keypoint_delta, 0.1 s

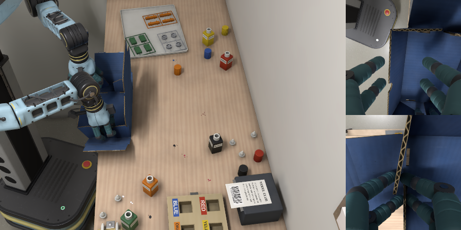R -210 1045 806, 18 98 2, -7 0 100, 3, tips 18 -17 132, 19 3 127, -19 8 130, -19 -5 128. L -290 996 959, 3 100 -1, 99 -3 12, 51, tips 18 34 131, 19 -34 131, -19 -34 131, -19 34 131. Base. Camera 1903, 0 77 64, 100 0 0

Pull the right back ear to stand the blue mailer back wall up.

R500503501499501503499501494t500500500i500500500m500490496r500511494 L474491519525492509523506483t500500500i500499500m500500500r500500500 B500500500
